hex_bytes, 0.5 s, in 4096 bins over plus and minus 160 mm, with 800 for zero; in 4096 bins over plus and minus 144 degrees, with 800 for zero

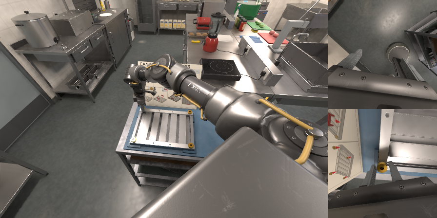R -141 635 583, 0 100 0, 21 0 -98, 36. L -600 375 -51, 0 100 0, 82 0 57, 110. Base. Head -35 48. Camera 700, 0 74 67, 100 0 0

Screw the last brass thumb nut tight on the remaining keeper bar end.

7FB8008038007FE4AAAC9800800800800800800000800800800800800
